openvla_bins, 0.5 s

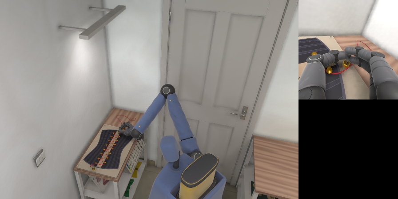R -252 247 2390, -60 -23 77, 74 -52 42, 0, tips 0 -11 159, 15 -1 158, -15 13 162. Base. Camera 1678, 1 -80 -59

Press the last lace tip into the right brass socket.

130 132 127 95 149 88 0 128 128 128 128 128 128 128 128 128 128 128 128
